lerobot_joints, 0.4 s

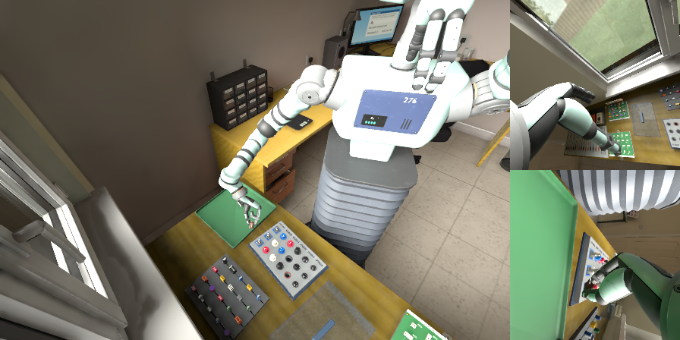R joints -17 36 10 90 115 -84 -116, 292 -393 63, 60 10 -79, -17 99 0, 5, tips 13 26 105, 14 49 106, 6 37 56. L joints 144 27 -83 58 146 -118 103, 399 -79 740, 0 0 -100, -100 0 0, 81, tips 13 10 103, 18 -89 104, 3 -90 105. Torso joints 399. Base. Camera 777 -187 875, -67 -25 -70, -30 95 -5
{"right_j1.pos": -17.4, "right_j2.pos": 36.1, "right_j3.pos": 10.3, "right_j4.pos": 90.3, "right_j5.pos": 115.0, "right_j6.pos": -84.2, "right_j7.pos": -116.1, "right_grip.pos": 6, "right_thumb_x.pos": 12.6, "right_thumb_y.pos": 25.5, "right_thumb_z.pos": 104.9, "right_index_x.pos": 14.0, "right_index_y.pos": 48.9, "right_index_z.pos": 106.2, "right_middle_x.pos": 5.8, "right_middle_y.pos": 36.8, "right_middle_z.pos": 56.2, "left_j1.pos": 144.3, "left_j2.pos": 26.6, "left_j3.pos": -82.6, "left_j4.pos": 58.0, "left_j5.pos": 146.4, "left_j6.pos": -117.9, "left_j7.pos": 102.9, "left_grip.pos": 100, "left_thumb_x.pos": 12.8, "left_thumb_y.pos": 10.3, "left_thumb_z.pos": 103.3, "left_index_x.pos": 17.8, "left_index_y.pos": -89.0, "left_index_z.pos": 104.3, "left_middle_x.pos": 3.4, "left_middle_y.pos": -89.5, "left_middle_z.pos": 105.3, "t1.pos": 399.4, "forward.pos": 0.0, "left.pos": 0.0, "turn_left.pos": 0.0}

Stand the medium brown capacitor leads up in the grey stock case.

{"right_j1.pos": -16.3, "right_j2.pos": 36.7, "right_j3.pos": 5.4, "right_j4.pos": 100.0, "right_j5.pos": 99.5, "right_j6.pos": -74.2, "right_j7.pos": -89.1, "right_grip.pos": 0, "right_thumb_x.pos": 13.5, "right_thumb_y.pos": 33.9, "right_thumb_z.pos": 102.8, "right_index_x.pos": 15.0, "right_index_y.pos": 40.4, "right_index_z.pos": 103.4, "right_middle_x.pos": 5.7, "right_middle_y.pos": 36.7, "right_middle_z.pos": 56.7, "left_j1.pos": 144.3, "left_j2.pos": 26.6, "left_j3.pos": -82.6, "left_j4.pos": 58.0, "left_j5.pos": 146.4, "left_j6.pos": -117.9, "left_j7.pos": 102.9, "left_grip.pos": 100, "left_thumb_x.pos": 12.8, "left_thumb_y.pos": 10.3, "left_thumb_z.pos": 103.3, "left_index_x.pos": 17.8, "left_index_y.pos": -89.0, "left_index_z.pos": 104.3, "left_middle_x.pos": 3.4, "left_middle_y.pos": -89.5, "left_middle_z.pos": 105.3, "t1.pos": 399.4, "forward.pos": -0.1, "left.pos": 0.1, "turn_left.pos": 0.0}
